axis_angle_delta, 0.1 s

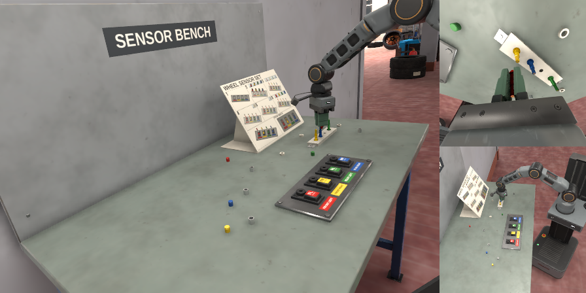R 197 -552 86, 0 0 -100, -25 -97 0, 8. Base. Camera 962 292 435, -34 -87 -34, -90 41 -13

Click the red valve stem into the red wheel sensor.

position: 4.1 3.7 0.0; rotation: -0.01 0.01 -1.00 6.3; gripper: 0.0
base: 0.0 0.0 0.0
